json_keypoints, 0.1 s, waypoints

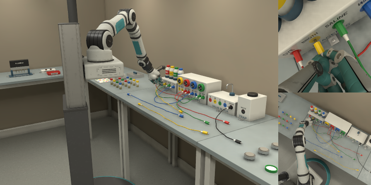R 582 491 54, 59 14 -79, -76 -21 -61, 20, tips 0 31 93, 7 -2 147, -4 -9 130, 7 -12 112, -11 -2 149. Base. Camera -125 -1477 578, 25 93 -27, 96 -27 -3
{"arm": {"points": [510.4, 474.2, 148.9, 597.2, 494.8, 66.1, 566.4, 486.4, 41.5], "thumb": [0.0, 30.5, 93.1], "index": [7.5, -1.5, 147.0], "middle": [-4.2, -8.8, 129.9], "ring": [6.7, -12.4, 111.6], "little": [-10.8, -2.4, 149.0]}, "base": [0.0, 0.0, 0.000]}

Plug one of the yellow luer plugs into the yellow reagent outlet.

{"arm": {"points": [505.1, 472.2, 134.5, 606.0, 496.3, 70.4, 577.7, 488.5, 37.8], "thumb": [0.0, 27.7, 99.2], "index": [2.5, -1.5, 144.5], "middle": [-8.7, -12.1, 122.9], "ring": [9.9, -13.8, 105.1], "little": [-6.1, -3.0, 147.0]}, "base": [0.2, 0.2, 0.000]}
